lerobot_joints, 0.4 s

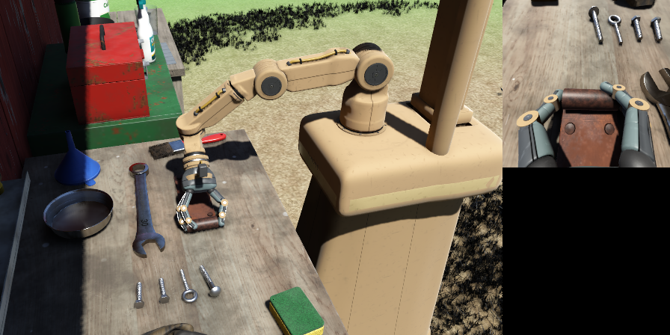R joints 8 87 42 -102 -82 161, 474 115 899, 3 76 -65, 99 4 10, 55, tips 0 -37 122, 10 25 122, -10 40 122. Torso joints 538. Camera 585 923 1612, -21 -79 -57, -97 26 0
{"j1.pos": 8.2, "j2.pos": 87.4, "j3.pos": 42.3, "j4.pos": -102.5, "j5.pos": -82.1, "j6.pos": 161.3, "grip.pos": 52, "thumb_x.pos": 0.0, "thumb_y.pos": -36.6, "thumb_z.pos": 121.6, "index_x.pos": 9.7, "index_y.pos": 25.0, "index_z.pos": 122.2, "middle_x.pos": -9.7, "middle_y.pos": 39.8, "middle_z.pos": 122.2, "t1.pos": 537.8}

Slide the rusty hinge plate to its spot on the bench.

{"j1.pos": 7.7, "j2.pos": 86.7, "j3.pos": 43.1, "j4.pos": -103.7, "j5.pos": -80.8, "j6.pos": 161.4, "grip.pos": 100, "thumb_x.pos": 0.0, "thumb_y.pos": -55.4, "thumb_z.pos": 122.0, "index_x.pos": 9.7, "index_y.pos": 65.0, "index_z.pos": 120.1, "middle_x.pos": -9.7, "middle_y.pos": 61.3, "middle_z.pos": 122.9, "t1.pos": 537.8}
